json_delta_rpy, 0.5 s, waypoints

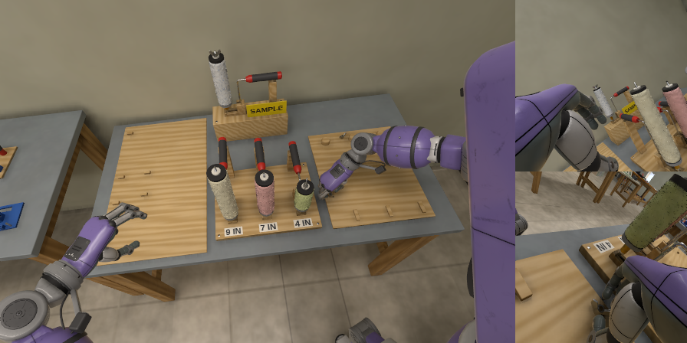R 490 -217 14, 0 0 -100, 2 100 0, 15, tips 17 25 107, 17 68 108, 7 43 74, -10 40 66. L 550 335 312, 27 -53 -81, -58 58 -57, 51, tips 15 -14 124, 24 -80 125, 6 -79 125, -10 -40 66. Base. Camera 212 189 861, 49 -24 -84, -51 -86 -6

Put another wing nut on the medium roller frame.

{"right": {"position": {"x": 1.1, "y": 0.7, "z": -8.8}, "rotation": {"roll": -0.1, "pitch": -0.1, "yaw": 0.0}, "grip": 0.06, "thumb": {"thumb_x": 0.1, "thumb_y": 5.3, "thumb_z": 0.0}, "index": {"index_x": 0.9, "index_y": -9.5, "index_z": 0.1}, "middle": {"middle_x": 0.0, "middle_y": 0.1, "middle_z": -0.6}, "ring": {"ring_x": -0.1, "ring_y": 0.6, "ring_z": -0.6}}, "left": {"position": {"x": -0.1, "y": -0.1, "z": 0.4}, "thumb": {"thumb_x": 0.0, "thumb_y": -0.1, "thumb_z": 0.0}, "ring": {"ring_x": 0.0, "ring_y": 0.0, "ring_z": 0.1}}, "base": {"forward": 0.2, "left": 0.1, "turn_left": 0.0}}
